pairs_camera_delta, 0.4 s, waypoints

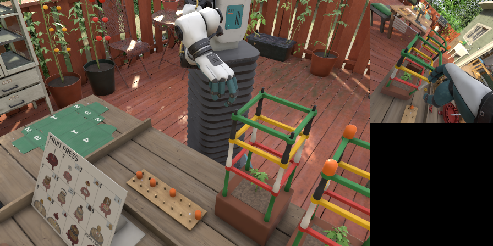R 110 -72 811, 8 85 52, 67 34 -66, 38, tips 15 21 125, 24 73 126, 7 73 125, -10 40 66, -21 39 60. Base. Camera 869, 0 -81 -59

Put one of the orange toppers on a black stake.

position x=-121 y=+56 z=+85 rotation rx=+2.5 ry=+6.2 rz=+6.2 thumb thumb_x=+0 thumb_y=+0 thumb_z=+0 index index_x=+0 index_y=+0 index_z=+0 middle middle_x=+0 middle_y=+0 middle_z=+0 ring ring_x=+0 ring_y=+0 ring_z=-1 little little_x=+0 little_y=+0 little_z=+0 | base forward=+0 left=+0 turn_left=+0.0
